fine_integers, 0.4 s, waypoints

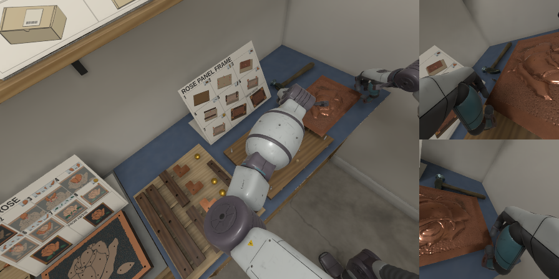R 581 -468 876, 4 -3 -100, 87 -50 5, 12, tips 24 36 134, 26 81 136, 8 55 93. L 714 -158 876, 5 -2 -100, -87 50 -5, 11, tips 25 -36 133, 26 -80 135, 9 -55 92. Base. Camera 341 328 1607, 52 -16 -84, -52 -84 -16
58087,-46840,87603,26811,15494,382,1181,2408,3569,13353,2571,8124,13562,839,5456,9307,71409,-15774,87557,-15538,26883,-664,1075,2459,-3616,13315,2590,-8002,13541,890,-5460,9250,0,0,0

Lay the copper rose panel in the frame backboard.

57950,-37906,87734,26920,15430,420,999,2438,3632,13295,2572,7869,13408,912,5457,9269,71581,-7498,87814,-15461,27043,-652,883,2644,-3754,13267,2582,-7911,13505,890,-5462,9262,-16,-12,-1
